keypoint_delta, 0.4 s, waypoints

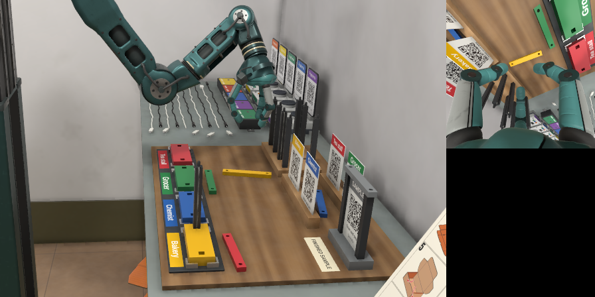R 99 445 1371, 0 100 -1, -57 0 82, 52, tips 0 -34 153, 30 17 152, -30 17 152. Base. Camera 633, 2 36 93, 100 -5 0

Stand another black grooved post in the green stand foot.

R535471633513500517492500486t500500500i500500500m500500500 B500500500
